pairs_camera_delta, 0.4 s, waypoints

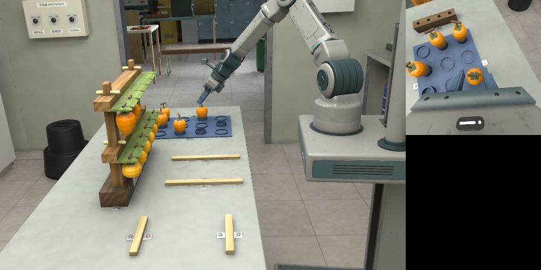R -6 -155 1752, -55 70 46, 29 -35 89, 42. Base. Camera 581, -5 -93 -36

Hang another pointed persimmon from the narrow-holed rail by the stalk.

position x=-1 y=+1 z=+0 rotation rx=+0.3 ry=+0.1 rz=-0.4 grip=-12
